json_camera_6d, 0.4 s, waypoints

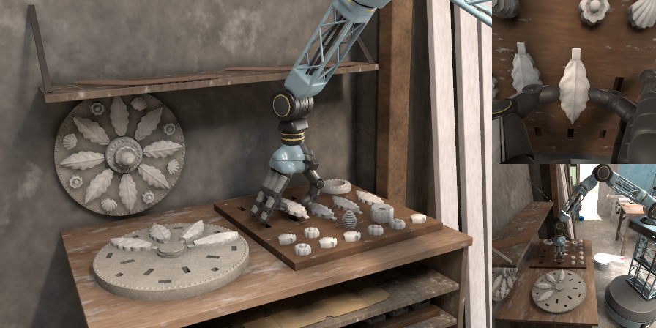R 128 114 1394, 5 96 27, -89 16 -42, 42, tips 0 -33 158, 30 108 170, 0 32 160, -30 105 172. Base. Camera 541, -5 -96 -27
{"arm": {"position": [0.128, 0.114, 1.394], "rotation": [0.446, 0.221, -0.867, -0.894, 0.161, -0.419], "gripper": 0.042, "thumb": [0.000, -0.033, 0.158], "index": [0.030, 0.108, 0.170], "middle": [0.000, 0.032, 0.160], "ring": [-0.030, 0.105, 0.172]}, "base": [0.000, 0.000, 0.000]}

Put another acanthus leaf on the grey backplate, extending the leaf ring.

{"arm": {"position": [0.128, 0.110, 1.393], "rotation": [0.437, 0.213, -0.874, -0.899, 0.151, -0.412], "gripper": 0.027, "thumb": [0.000, -0.023, 0.154], "index": [0.030, 0.097, 0.175], "middle": [0.000, 0.016, 0.153], "ring": [-0.030, 0.109, 0.170]}, "base": [0.000, 0.000, 0.000]}
